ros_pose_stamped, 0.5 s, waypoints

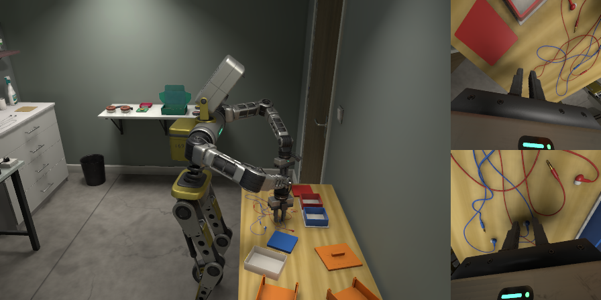R 422 -125 818, -1 0 -100, 89 45 0, 27. L 430 136 898, 3 -10 -99, -70 -71 5, 13. Base. Camera 423 -1506 1801, -17 89 -41, 98 18 -1
right_pose: {position: {x: 0.4219, y: -0.1254, z: 0.8183}, orientation: {x: -0.522, y: -0.853, z: 0.001, w: 0.002}}
right_gripper: {position: 0.0268}
left_pose: {position: {x: 0.4301, y: 0.1363, z: 0.8983}, orientation: {x: 0.924, y: -0.378, z: 0.033, w: 0.039}}
left_gripper: {position: 0.0135}
base: {forward: 0.0000, left: 0.0000, turn_left: 0.000}

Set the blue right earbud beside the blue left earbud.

right_pose: {position: {x: 0.4218, y: -0.1254, z: 0.8140}, orientation: {x: -0.522, y: -0.853, z: 0.002, w: -0.002}}
right_gripper: {position: 0.0098}
left_pose: {position: {x: 0.4300, y: 0.1363, z: 0.8981}, orientation: {x: 0.925, y: -0.378, z: 0.033, w: 0.039}}
